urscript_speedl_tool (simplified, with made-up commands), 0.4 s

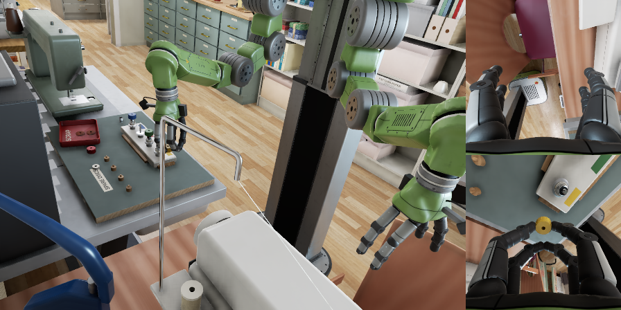R -115 519 864, 13 99 -5, 33 0 95, 19, tips 19 -17 146, 18 18 146, -18 6 142, -18 -5 142. L 367 444 458, 0 100 0, -93 0 -38, 126, tips 18 74 147, 18 -74 147, -18 -74 147, -18 74 147. Base. Camera 625, 6 52 85, 99 -12 0

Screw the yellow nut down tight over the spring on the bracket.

right: speedl(in_tool([0.085, 0.087, -0.055, -0.26, 0.02, -1.76]), a=5)
right: rq_move(245)
right: set_thumb([0.000, -0.014, 0.005])
right: set_index([0.000, 0.020, 0.012])
right: set_middle([0.000, 0.019, 0.010])
right: set_ring([0.000, -0.019, 0.010])
left: speedl(in_tool([0.000, 0.000, 0.000, 0.00, 0.00, 0.00]), a=5)
left: rq_move(0)
left: set_thumb([0.000, 0.000, 0.000])
left: set_index([0.000, 0.000, 0.000])
left: set_middle([0.000, 0.000, 0.000])
left: set_ring([0.000, 0.000, 0.000])
set_base([0.000, 0.000, 0.000])
